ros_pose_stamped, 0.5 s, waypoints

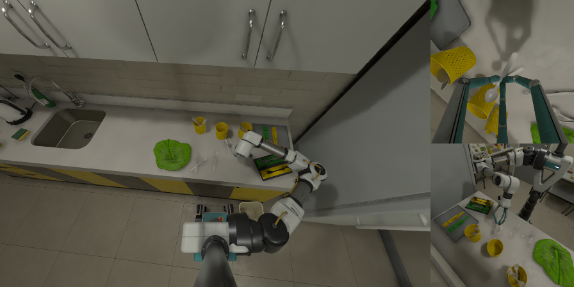R 533 -136 85, 47 6 -88, -46 87 -19, 4, tips 0 -13 200, 5 4 200, -5 4 199. Base. Camera 63 -7 1004, 48 0 -88, 0 -100 0
pose: {position: {x: 0.5329, y: -0.1357, z: 0.0847}, orientation: {x: -0.255, y: 0.936, z: -0.034, w: 0.242}}
gripper: {position: 0.0044}
thumb: {thumb_x: 0.0000, thumb_y: -0.0126, thumb_z: 0.1998}
index: {index_x: 0.0053, index_y: 0.0040, index_z: 0.1995}
middle: {middle_x: -0.0051, middle_y: 0.0041, middle_z: 0.1993}
base: {forward: 0.0000, left: 0.0000, turn_left: 0.000}

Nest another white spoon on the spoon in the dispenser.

pose: {position: {x: 0.4987, y: -0.2752, z: 0.1056}, orientation: {x: -0.532, y: 0.798, z: -0.193, w: 0.208}}
gripper: {position: 0.0000}
thumb: {thumb_x: 0.0000, thumb_y: -0.0059, thumb_z: 0.1979}
index: {index_x: 0.0000, index_y: -0.0017, index_z: 0.1972}
middle: {middle_x: -0.0011, middle_y: -0.0009, middle_z: 0.1972}
base: {forward: -0.0001, left: 0.0001, turn_left: 0.000}
